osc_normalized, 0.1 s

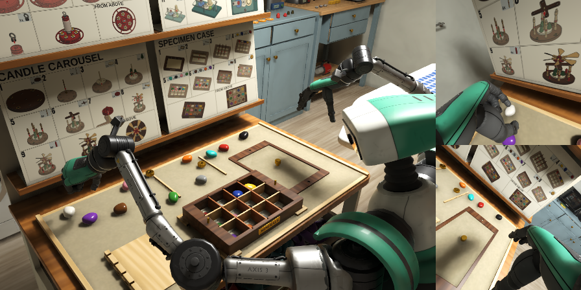R 497 -255 185, 2 1 -100, 100 1 2, 96, tips 15 -12 123, 21 106 124, 4 106 125, -13 107 122, -28 104 102. L 776 410 100, 30 -17 -94, -71 -70 -10, 18, tips 15 -24 124, 15 -71 125, 6 -43 74, -10 -41 66, -22 -39 60. Base. Camera -51 763 709, 60 -62 -50, -72 -70 1

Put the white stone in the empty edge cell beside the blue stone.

[0.000, 0.000, 0.000, 0.000, 0.000, 0.000, -1.00, 0.000, 0.000, 0.000, 0.000, 0.000, 0.000, 0.000, 0.000, 0.000, 0.000, 0.000, 0.000, 0.000, 0.000, 0.000, 0.056, 0.082, -0.065, -0.030, -0.012, 0.102, 0.63, 0.000, 0.000, 0.000, 0.000, 0.000, 0.000, 0.000, 0.000, 0.000, 0.000, 0.000, 0.000, 0.000, 0.000, 0.000, 0.000, 0.000, 0.000]
